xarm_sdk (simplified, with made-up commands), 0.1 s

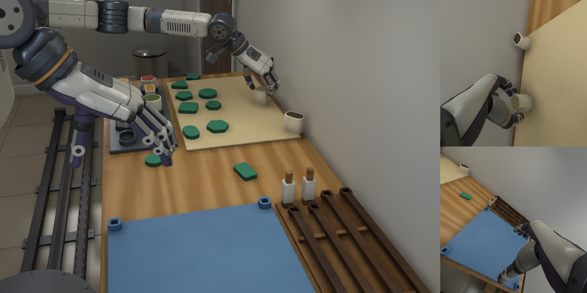R 371 -414 273, 0 0 -100, 100 0 0, 96, tips 15 -12 123, 21 106 124, 4 106 125, -13 107 122, -28 104 102. L 781 244 56, 28 28 -92, -71 71 1, 48, tips 15 -15 124, 23 -79 125, 6 -78 125, -10 -40 66, -21 -39 59. Base. Camera 397 -931 582, 18 84 -51, 98 -21 -1
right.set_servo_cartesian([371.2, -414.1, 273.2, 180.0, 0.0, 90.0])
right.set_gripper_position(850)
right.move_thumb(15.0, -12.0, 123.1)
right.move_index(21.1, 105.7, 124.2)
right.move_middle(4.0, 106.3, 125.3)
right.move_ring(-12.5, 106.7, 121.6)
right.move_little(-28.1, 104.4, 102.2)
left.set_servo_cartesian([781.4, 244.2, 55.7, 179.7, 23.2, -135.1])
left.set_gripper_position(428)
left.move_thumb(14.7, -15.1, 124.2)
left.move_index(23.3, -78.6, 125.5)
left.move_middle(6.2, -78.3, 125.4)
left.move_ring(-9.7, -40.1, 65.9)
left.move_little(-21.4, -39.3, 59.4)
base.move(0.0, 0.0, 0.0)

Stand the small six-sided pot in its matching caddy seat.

right.set_servo_cartesian([371.0, -414.0, 273.2, 180.0, 0.0, 90.0])
left.set_servo_cartesian([781.7, 243.6, 50.4, 180.1, 23.6, -135.0])
left.set_gripper_position(410)
left.move_thumb(15.2, -19.5, 123.6)
left.move_index(23.8, -78.1, 125.4)
left.move_middle(6.2, -77.3, 125.4)
left.move_ring(-9.7, -40.1, 66.0)
left.move_little(-21.2, -39.4, 59.5)
base.move(0.0, -0.1, 0.0)
